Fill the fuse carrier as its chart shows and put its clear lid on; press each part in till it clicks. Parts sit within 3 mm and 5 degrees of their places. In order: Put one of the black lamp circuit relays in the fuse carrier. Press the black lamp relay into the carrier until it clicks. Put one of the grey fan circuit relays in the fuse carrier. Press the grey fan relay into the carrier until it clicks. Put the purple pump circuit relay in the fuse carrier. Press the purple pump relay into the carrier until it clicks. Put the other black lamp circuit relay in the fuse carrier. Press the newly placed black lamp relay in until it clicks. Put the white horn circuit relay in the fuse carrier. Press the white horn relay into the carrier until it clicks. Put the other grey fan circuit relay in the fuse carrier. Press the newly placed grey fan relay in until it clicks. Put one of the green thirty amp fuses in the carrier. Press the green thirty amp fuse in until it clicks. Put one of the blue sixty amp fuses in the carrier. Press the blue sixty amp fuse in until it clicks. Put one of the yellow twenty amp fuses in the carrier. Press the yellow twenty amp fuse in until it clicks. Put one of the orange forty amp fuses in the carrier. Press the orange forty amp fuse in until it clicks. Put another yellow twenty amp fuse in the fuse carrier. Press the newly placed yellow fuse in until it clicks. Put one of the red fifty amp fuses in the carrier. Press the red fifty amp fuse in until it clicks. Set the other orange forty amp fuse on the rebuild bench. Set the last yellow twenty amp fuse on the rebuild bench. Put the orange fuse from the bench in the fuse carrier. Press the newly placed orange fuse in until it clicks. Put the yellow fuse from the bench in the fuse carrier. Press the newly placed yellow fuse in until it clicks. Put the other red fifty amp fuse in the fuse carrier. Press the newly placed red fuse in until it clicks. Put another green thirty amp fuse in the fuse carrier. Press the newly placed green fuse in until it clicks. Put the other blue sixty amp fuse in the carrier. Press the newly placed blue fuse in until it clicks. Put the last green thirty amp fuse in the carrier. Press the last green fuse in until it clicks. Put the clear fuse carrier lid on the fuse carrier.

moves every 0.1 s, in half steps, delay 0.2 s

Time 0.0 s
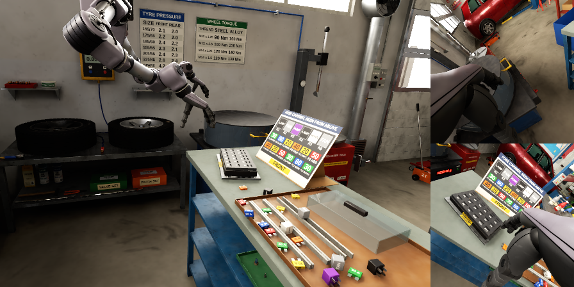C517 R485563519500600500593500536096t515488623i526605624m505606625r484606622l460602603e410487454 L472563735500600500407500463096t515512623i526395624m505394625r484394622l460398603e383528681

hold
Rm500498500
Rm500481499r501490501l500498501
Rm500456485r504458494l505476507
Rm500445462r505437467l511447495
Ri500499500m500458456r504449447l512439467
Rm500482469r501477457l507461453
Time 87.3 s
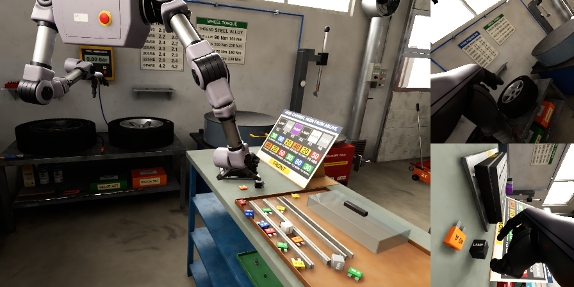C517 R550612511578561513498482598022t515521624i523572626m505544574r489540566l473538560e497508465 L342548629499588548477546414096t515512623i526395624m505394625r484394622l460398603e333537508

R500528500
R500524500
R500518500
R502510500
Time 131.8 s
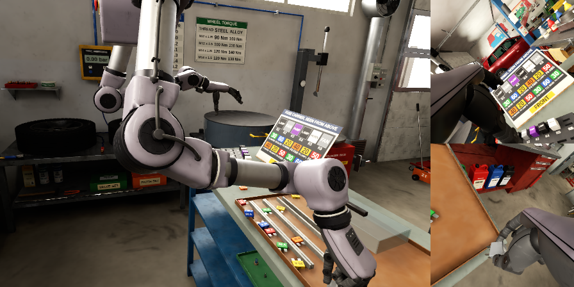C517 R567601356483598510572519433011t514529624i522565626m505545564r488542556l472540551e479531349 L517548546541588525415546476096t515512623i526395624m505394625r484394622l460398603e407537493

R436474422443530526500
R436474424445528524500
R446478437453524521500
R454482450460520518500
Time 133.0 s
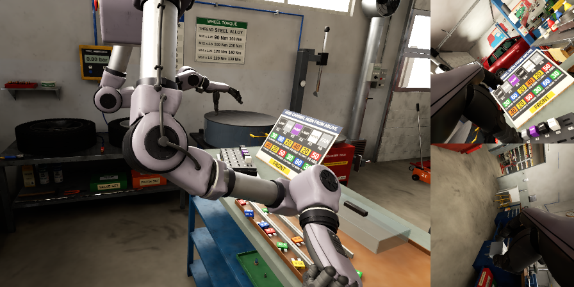C517 R546592329452579461545485412011t514529624i522565626m505545564r488542556l472540551e480534356 L516548546541588525415546476096t515512623i526395624m505394625r484394622l460398603e407537492

B506521534
B507526543
B509531551
B510536560
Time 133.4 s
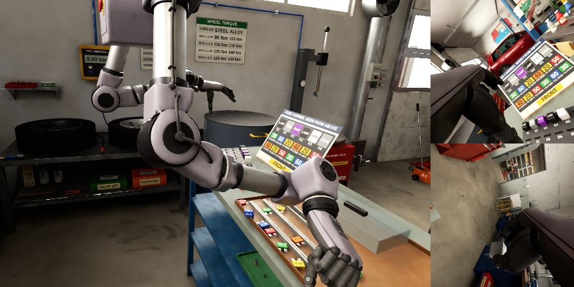C517 R553592342455579458552485416011t514529624i522565626m505545564r488542556l472540551e485534363 L508548558539588528417546470096t515512623i526395624m505394625r484394622l460398603e404537495

B511541567
B511544572
B512547576
B512550581
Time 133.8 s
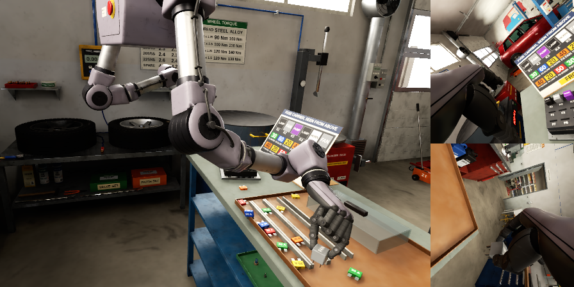C517 R567592378463579451566485426011t514529624i522565626m505545564r488542556l472540551e495534385 L484548582533588534423546456096t515512623i526395624m505394625r484394622l460398603e393537502

B513552585
B512552586
B513553587
B513553586
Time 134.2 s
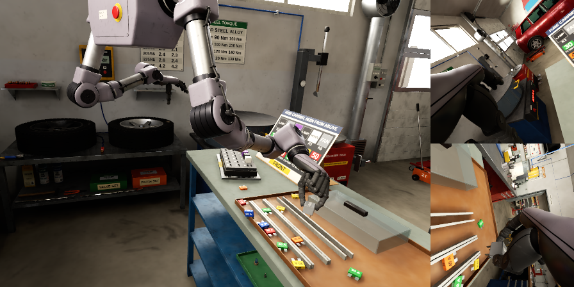C517 R574592428475579443581485443011t514529624i522565626m505545564r488542556l472540551e503534417 L447548607525588541435547439096t515512623i526395624m505394625r484394622l460398603e377537508

B512551583
B512550582
B512547578
B511544572
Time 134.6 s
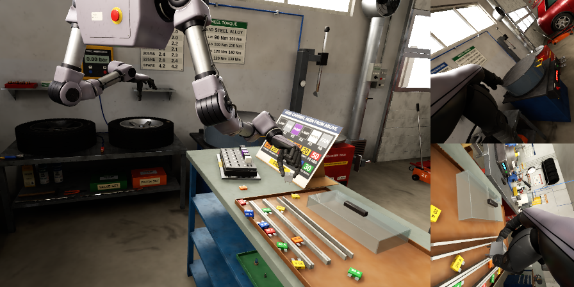C517 R570592479490579439592485464011t514529624i522565626m505545564r488542556l472540551e503534452 L403548623514588546452547426096t515512623i526395624m505394625r484394622l460398603e359537510

B510539564
B509535558
B508530550
B507525541
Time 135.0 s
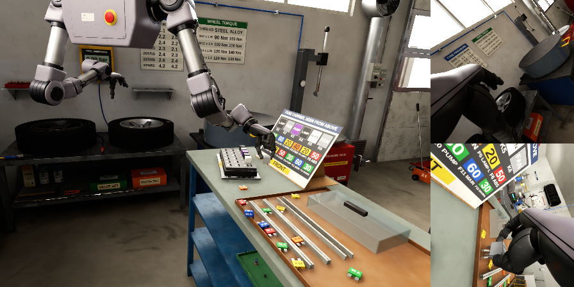C517 R556592520502579438597485483011t514529624i522565626m505545564r488542556l472540551e496534482 L364548628505588548468546418096t515512623i526395624m505394625r484394622l460398603e343537509

B506519531
B504514522
B503508513
Rt508528490i498471487m500500499r500501500l500501500
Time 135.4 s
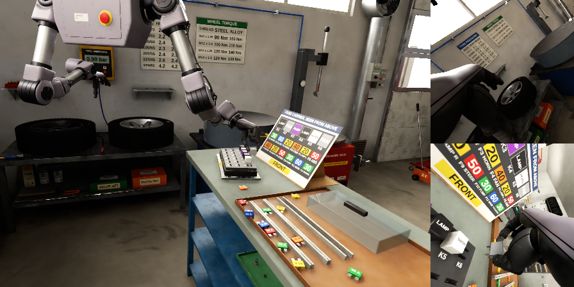C517 R546592542509579439599485494011t514529624i522565626m505545564r488542556l472540551e489534498 L343548627499588548477546415096t515512623i526395624m505394625r484394622l460398603e334537506

hold
hold
hold
hold
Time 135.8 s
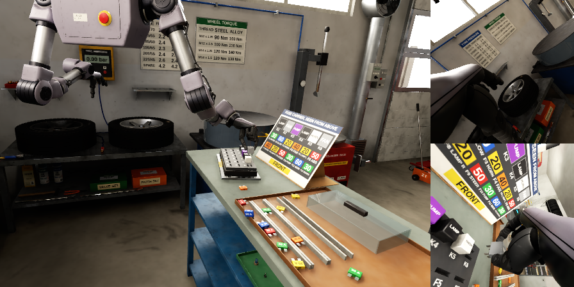C517 R544592544510579439599485496012t516529625i522565626m505545563r488543556l472541551e488534501 L341548627499588548478546414096t515512623i526395624m505394625r484394622l460398603e333537506

Rt504529489
hold
hold
R501512496
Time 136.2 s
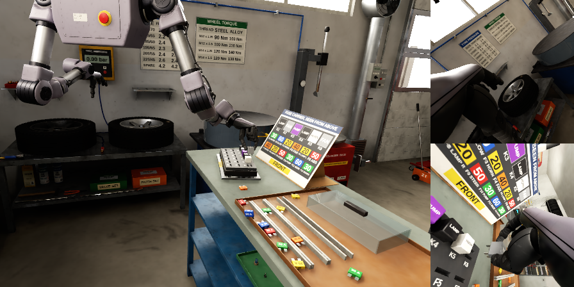C517 R544592544510579439599485496012t516528625i522565626m505545563r488543556l472541551e488534501 L341548627498588548478546414096t515512623i526395624m505394625r484394622l460398603e333537506

R503526492500502500500
R501534492
R502536498
R500532500
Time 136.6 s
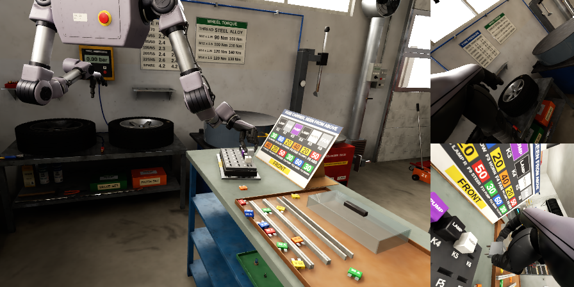C517 R545595543509579439599485495012t516529624i522565626m505545563r488543556l472541551e487535501 L341548627498588548478546414096t515512623i526395624m505394625r484394622l460398603e333537506

R500526500
R500514500
hold
hold
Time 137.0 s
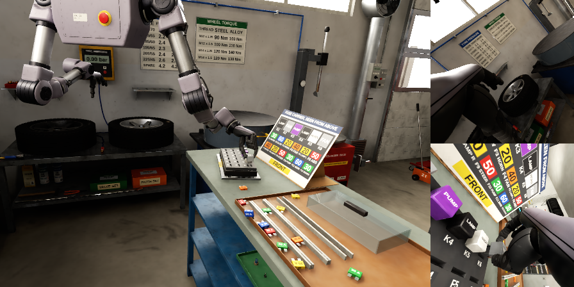C517 R545601543509579439599485495012t516529624i522565626m505545563r488543556l472541551e485536504 L341548627498588548478546414096t515512623i526395624m505394625r484394622l460398603e333537506

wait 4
R502498500t504528489
hold
hold
hold
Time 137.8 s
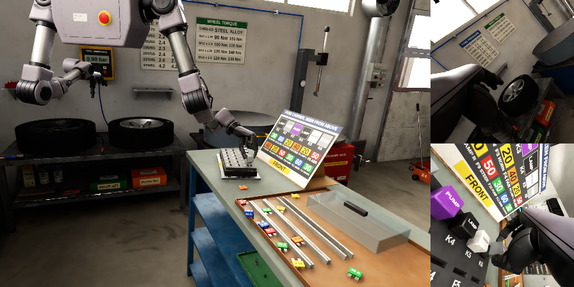C517 R545601543509579439599485495012t515529624i522565626m505545563r488543556l472541551e485536504 L341548627498588548478546414096t515512623i526395624m505394625r484394622l460398603e333537506

R498508498t506530488i497469485
R498514498t506532487i497467484
R498514500t507533486
R500510502500500498500i497467483
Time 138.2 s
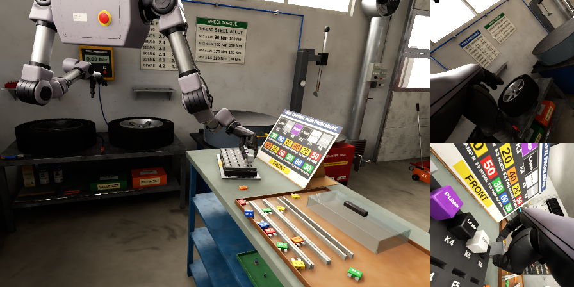C517 R545602543509579439599485495011t514529624i522565626m505545563r488543556l472541551e485536504 L341548627498588548478546414096t515512623i526395624m505394625r484394622l460398603e333537506

R502508500
R500508500
R500506500
R498508498
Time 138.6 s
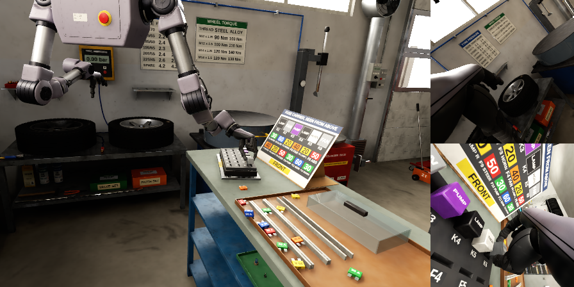C517 R545604543510579439599484495011t513529624i522564625m505545563r488543556l472541551e484537506 L341548627498588548478546414096t515512623i526395624m505394625r484394622l460398603e333537506

hold
hold
Rt506525491i498474489
Rt502509498i499491498
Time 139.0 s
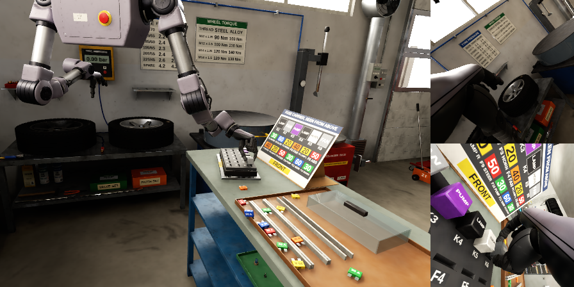C517 R545605543510579439598484495011t513529624i522564625m505545563r488543556l472541551e483537506 L341548627498588548478546414096t515512623i526395624m505394625r484394622l460398603e333537506

Rt500499500i500501500
hold
Rt500499500
Rt500499500i500500499
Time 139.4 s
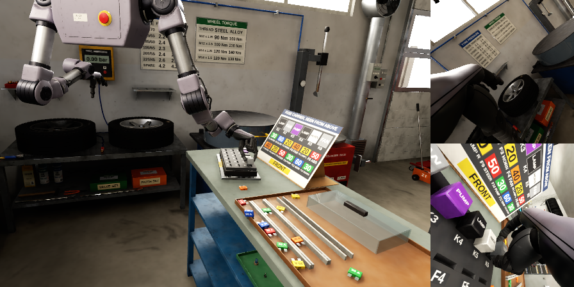C517 R545605543510579439599484495013t513528624i522567626m505545563r488543556l472541551e483537506 L341548627498588548478546414096t515512623i526395624m505394625r484394622l460398603e333537506

Rt500497500i500502500
Rt501493500i501506500m500499503r500499503l500499502
Rm500499506r500499505l501498505
Rt501497500i500503500r500499505l501497506
